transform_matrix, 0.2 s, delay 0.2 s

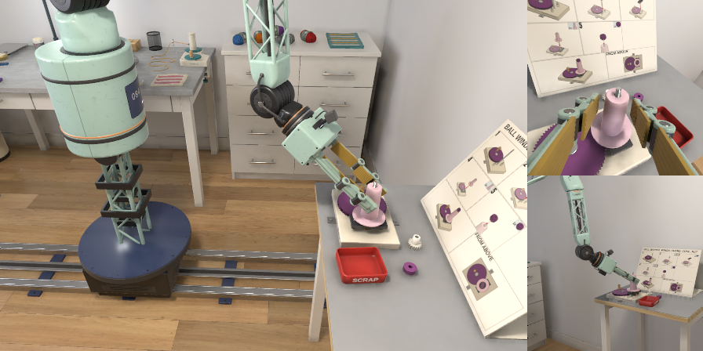R 867 -480 900, 72 -41 -55, -50 -87 0, 57. Camera 646 -1202 1457, -4 82 -58, 100 5 0
matrix: 0.479 -0.499 0.722 0.867 -0.278 -0.867 -0.414 -0.480 0.833 -0.002 -0.553 0.900; gripper: 0.057

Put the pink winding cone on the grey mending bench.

matrix: 0.480 -0.498 0.722 0.867 -0.278 -0.867 -0.414 -0.480 0.832 -0.002 -0.554 0.899; gripper: 0.019
